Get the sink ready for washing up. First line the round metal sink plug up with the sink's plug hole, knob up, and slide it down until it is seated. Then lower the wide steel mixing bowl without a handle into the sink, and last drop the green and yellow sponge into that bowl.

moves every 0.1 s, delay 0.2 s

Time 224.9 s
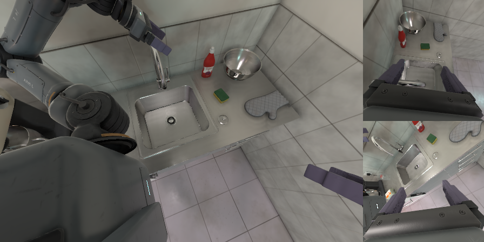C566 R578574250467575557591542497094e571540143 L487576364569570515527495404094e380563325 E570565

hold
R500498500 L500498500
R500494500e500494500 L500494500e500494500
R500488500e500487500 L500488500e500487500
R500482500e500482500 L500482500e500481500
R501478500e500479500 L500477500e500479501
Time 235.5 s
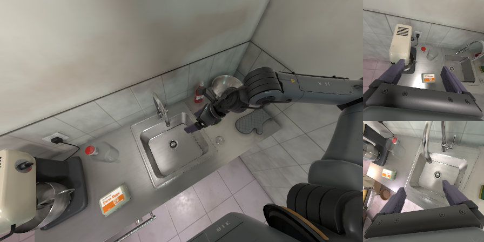C564 R514627307445583508549525584094e626565296 L373576202476570567592495538094e425563101 E473563

R535543500504514498500
R535543500504514498463
R535543500505514498500
R535543501505515498500
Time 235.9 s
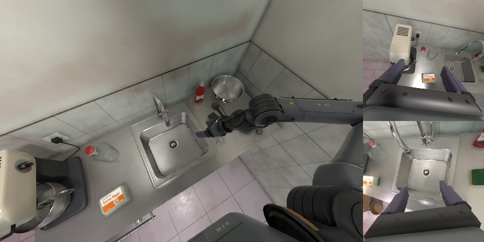C564 R530646308451584524567518572073e637571285 L373576202476570567592495538094e425563101 E473563

R535543500504515498500
R535543500504514498500
R536543500505514498500
R536542500505515498500
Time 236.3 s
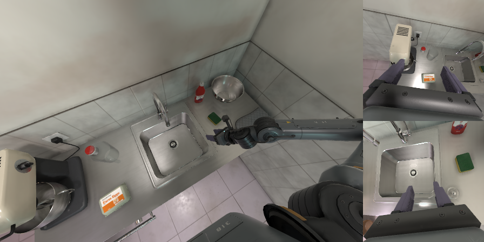C564 R545665308461583539582511557050e643574276 L373576202476570567592495538094e425563101 E473563

R536542501505515498500
R535542501505514498500
R533539500504513498500
R529534500504512499500
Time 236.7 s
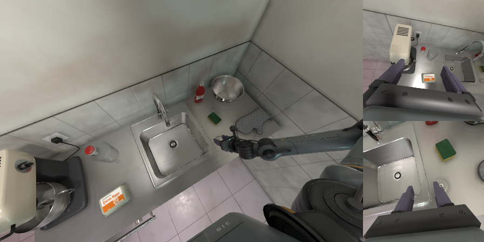C564 R561684307475582552592504538050e642578277 L373576202476570567592495538094e425563101 E473563

R521524500503509499500
R512515500502506499500
R505507501
hold
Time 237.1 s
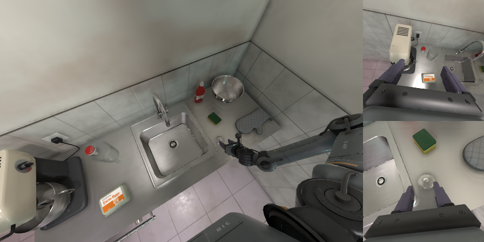C564 R574699307486579559598500522050e637588281 L373576202476570567592495538094e425563101 E473563

hold
hold
hold
hold
R498504504500500500496
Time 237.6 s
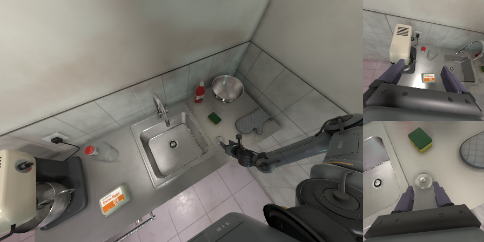C564 R576701307488579560598500519050e636590282 L373576202476570567592495538094e425563101 E473563

R497509509
R496516515
R495520519
R495520518
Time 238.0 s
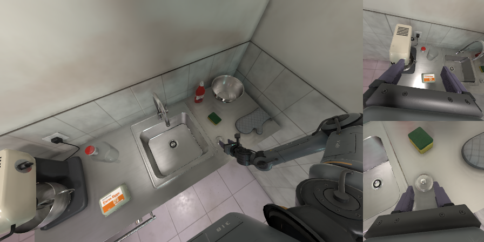C564 R575703310488579560598500520050e635591283 L373576202476570567592495538094e425563101 E473563

R496518515
R498516511
R498511509
R499506505
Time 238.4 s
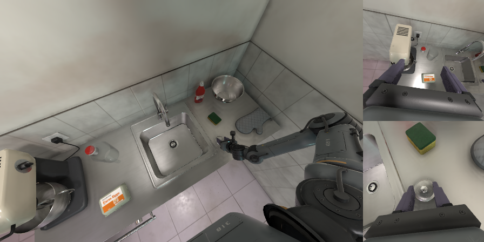C564 R573711316488579560598500520046e630595287 L373576202476570567592495538094e425563101 E473563

hold
hold
R500500500500500500460
R500500500500500500460
R500500500500500500460
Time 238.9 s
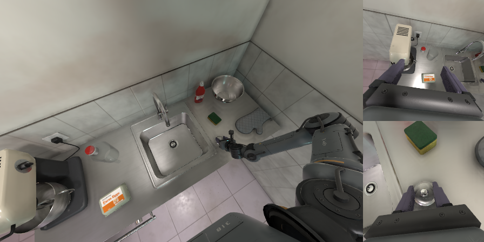C564 R572714319488579560598500520046e628597288 L373576202476570567592495538094e425563101 E473563

hold
hold
R500500500500500500466
hold
hold
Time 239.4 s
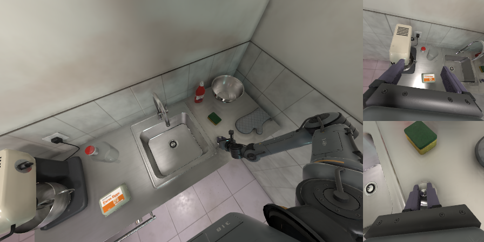C564 R572714319488579560598500520020e628597288 L373576202476570567592495538094e425563101 E473563

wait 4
R499493500
R497485500
R490473501500499500500
R480465502500498500500
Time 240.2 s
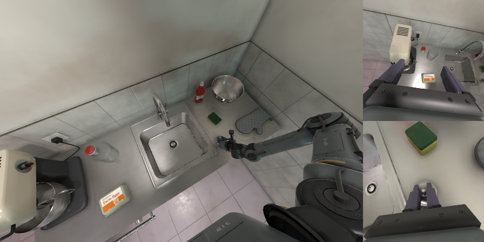C564 R572712319488579560598500519019e629597288 L373576202476570567592495538094e425563101 E473563

R465470503500496500500
R453481503500494500500
R445491504500493500500
R443498504500493500500
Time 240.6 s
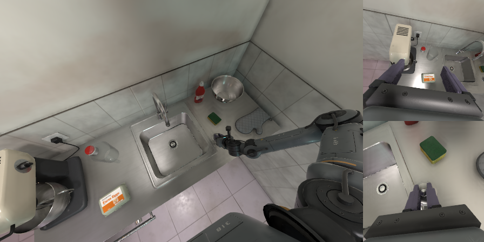C564 R561700320485579560597500524019e631591287 L373576202476570567592495538094e424563101 E473563

R443501504500492501500
R443501503500492500500
R444504503500492500500
R444508503500492500500e460518515
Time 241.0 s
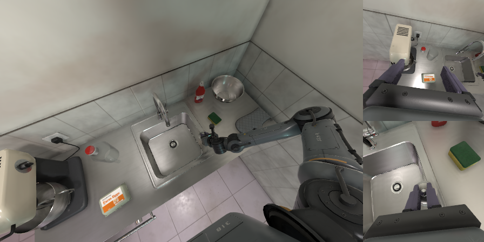C564 R536699322478579558594500535019e620598295 L373576202476570567592495538094e425563101 E473563

R447516502500491500500
R449522501500491500500
R454531500499491500500
R460537500499491500500
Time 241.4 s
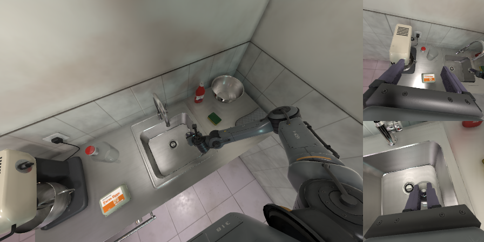C564 R512705323471579555588500547019e603607301 L373576202476570567592495538094e425563101 E473563

R467543499500491501500
R472547498500492501500
R477550498500492500500
R479550499500492500500
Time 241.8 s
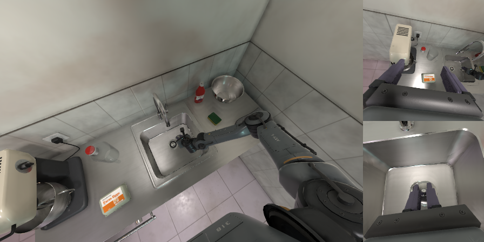C564 R495722323464579550581500558019e584617301 L373576202476570567592495538094e425563101 E473563

R481548498500492500500
R483543498500494500500
R489531499501496500500
R494519499501497500500
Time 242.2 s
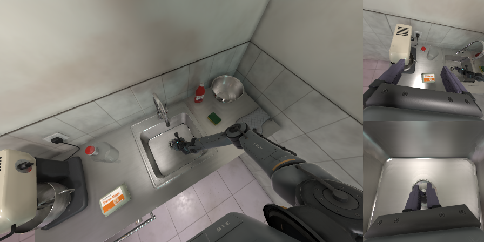C564 R486741322459579546575500566019e567628293 L373576202476570567592495538094e425563101 E473563

R498508501500498500500
hold
hold
hold
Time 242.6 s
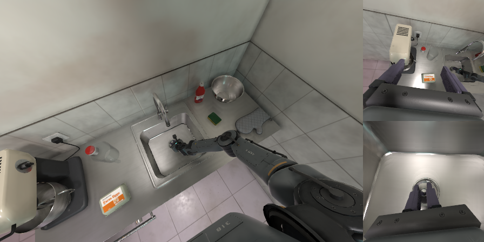C564 R482750322457579544571500570019e558634286 L373576202476570567592495538094e425563101 E473563

R499505501
R497509502
R497510502
R498509502
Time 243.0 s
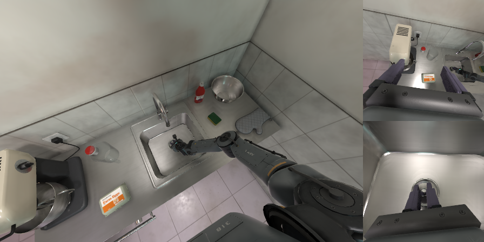C564 R482752323457579544571500570019e557634286 L373576202476570567592495538094e425563101 E473563

R500509501
R499508500
R500507500
R501506500500500500525
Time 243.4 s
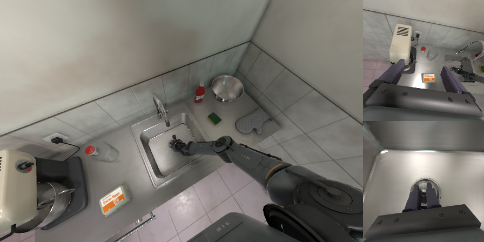C564 R482756323457579544572500570019e552637280 L373576202476570567592495538094e425563101 E473563

hold
R500501500
hold
hold
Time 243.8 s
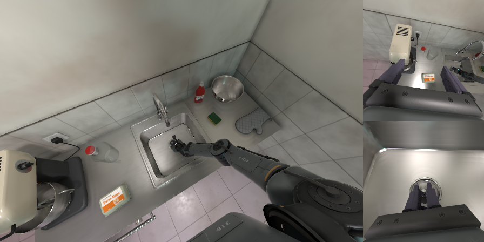C564 R481757323457579544571500570019e550638277 L373576202476570567592495538094e425563101 E473563

hold
hold
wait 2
R502494499
R504486496
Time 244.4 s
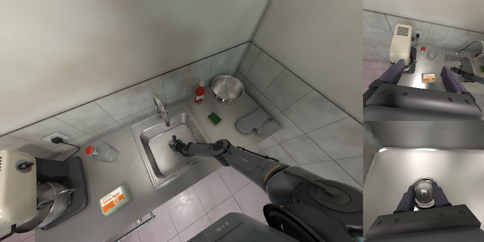C564 R481758323457579544571500570044e550639277 L373576202476570567592495538094e425563101 E473563

R509475494
R511467490
R514458491500501500500e537473533
R516452492
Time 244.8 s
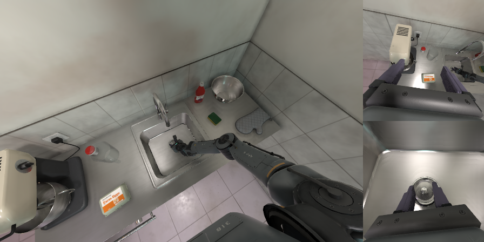C564 R483751321457579544572500570044e558635285 L373576202476570567592495538094e425563101 E473563

R518449496501501499500
R519449500501502499500
R519450505501502500500
R523452509501502500504
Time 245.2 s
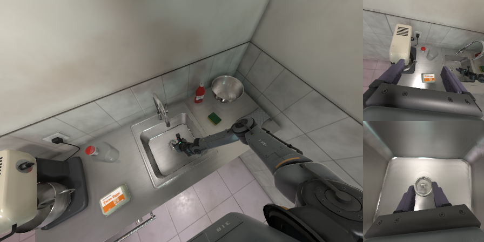C564 R490732318458579545573499569044e575623298 L373577202476570567592495538094e425563101 E473563

R528457516501502499500
R532463523501503499500
R535469529501503499500
R537475531501502499500
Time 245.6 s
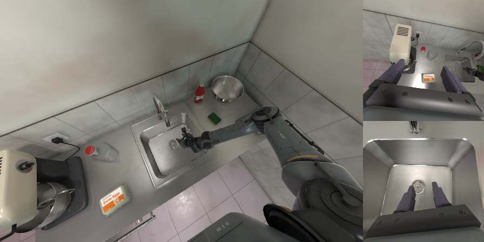C564 R499713321460578548575498567044e592610304 L373576202476570567592495538094e425563101 E473563

R537480535501502500500
R538484537501502500500e526477496
R538486537501502499500
R538487538501502499500
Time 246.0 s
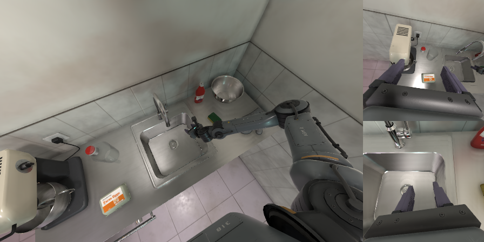C564 R517699335463578551577496563048e607599303 L373576202476570567592495538094e425563101 E473563

R539488538501503499500
R539489538
R538488539501502499500
R538488539501502499500
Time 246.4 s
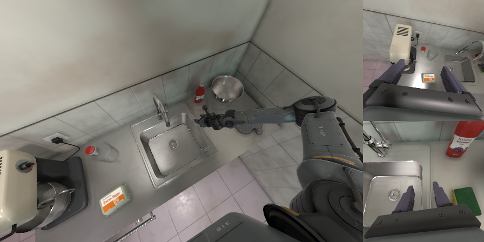C564 R534693352466577553579494561048e617591300 L373576202476570567592495538094e425563101 E473563

R538488538501502499500
R538488538501503500500
R538488538501503500500e504492499
R538488538501502499500e503492499
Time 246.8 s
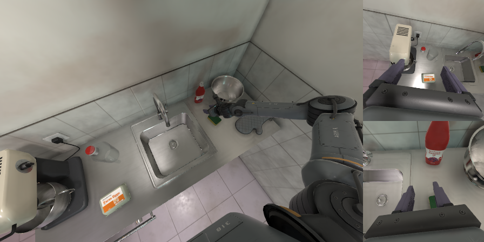C564 R551688369468577555581492558048e622586297 L373576202476570567592495538094e425563101 E473563

R536488536501502499500e501496500
R533490532501502499500e499497502
R524492525
R515495516501501500500
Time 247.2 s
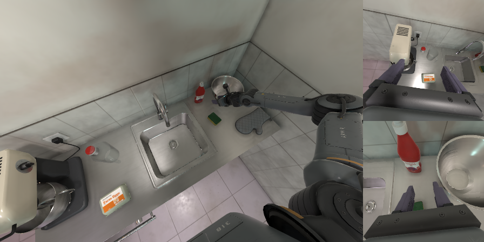C564 R565683383470577557583491556048e624583297 L373576202476570567592495538094e425563101 E473563

R508498507
hold
hold
hold
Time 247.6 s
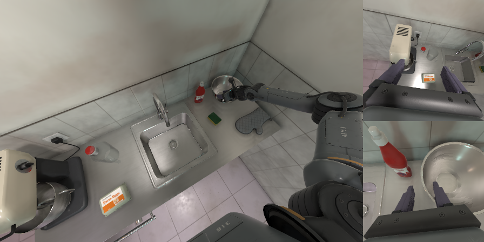C564 R575680393471576558584490554048e623582298 L373576202476570567592495538094e425563101 E473563

R497505504
R494510509
R489516515
R488522519
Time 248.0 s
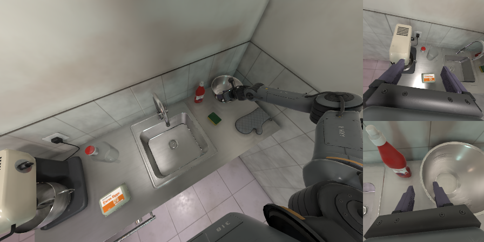C564 R574681394472576558584490554048e622583298 L373576202476570567592495538094e425563101 E473563

R488526521
R489525520
R492520515
R496513510
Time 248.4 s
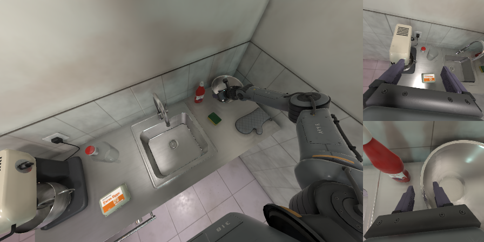C564 R569691402471576558584490554048e611590304 L373576202476570567592495538094e425563101 E473563

R499506505
hold
R500500500
R500500500500500499460
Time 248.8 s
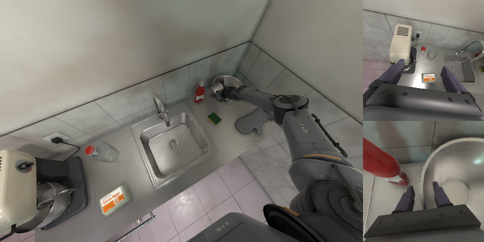C564 R568696406472576558584490554048e602597307 L373576202476570567592495538094e425563101 E473563

R500500500500500500460
R500500500500500500460
hold
R500500500500500500461
hold
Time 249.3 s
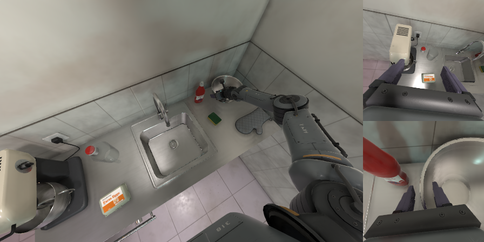C564 R568696406472576558584490554039e602597307 L373576202476570567592495538094e425563101 E473563

hold
hold
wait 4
R499493499
R498485496
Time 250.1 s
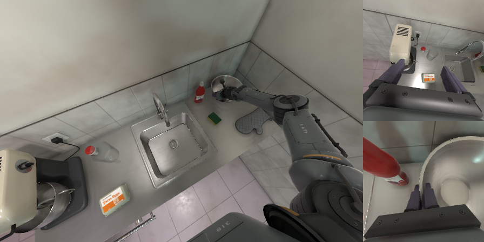C564 R568696406472576558584490554014e602597307 L373576202476570567592495538094e425563101 E473563

R497472492
R495463484
R489465471501500499500
R484474459
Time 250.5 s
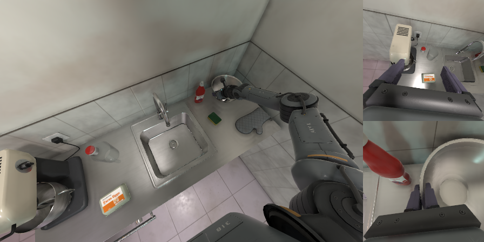C564 R567690404472576558584491554015e607592306 L373576202476570567592495538094e425563101 E473563

R481487451500501500500
R481495449e519492487
R480499448e515494489
R480499449501501499500
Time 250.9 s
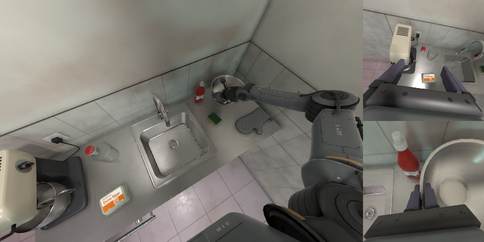C564 R561679387473576559585490552015e621583299 L373576202476570567592495538094e425563101 E473563

R480500448
R480500448
R478501449500501500500
R475501451
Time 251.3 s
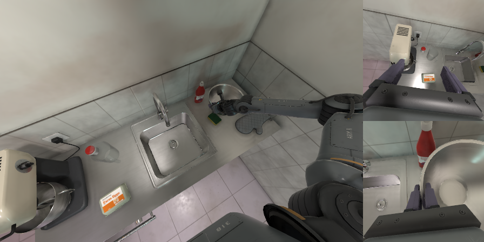C564 R552678364474576559586490550015e627581295 L373576202476570567592495538094e425563101 E473563

R471501453
R468502456501501499500e483511512
R465502459e475514516
R461502461500501500500e469518517
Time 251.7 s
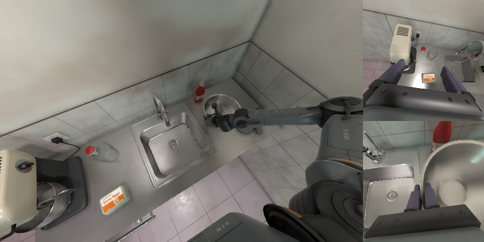C564 R541679343475576559587490549015e626584295 L373576202476570567592495538094e425563101 E473563

R459504465500501500500
R455504469501501499500
R452504473
R450504476500501499500
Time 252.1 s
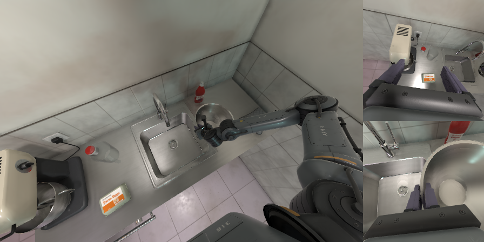C564 R524681326476576560588491546015e614592302 L373576202476570567592495538094e425563101 E473563

R450505479
R449507481501501499500
R450511483501501499500
R452517483
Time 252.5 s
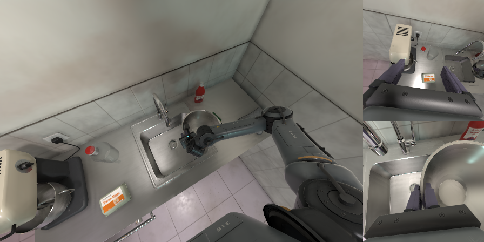C564 R503683315478577560589490545015e594612302 L373576202476570567592495538094e425563101 E473563

R459528484500501500500
R467537487501501499500
R479546491
R489551494
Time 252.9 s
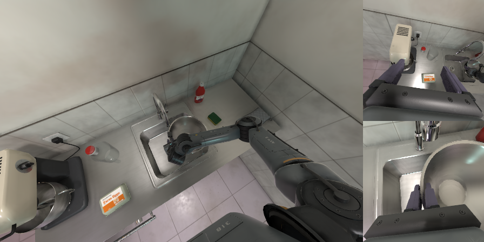C564 R482691307478577561590491543015e572622299 L373576202476570567592495538094e425563101 E473563

R499550498500500499500
R504545500
R505533500
R504519500
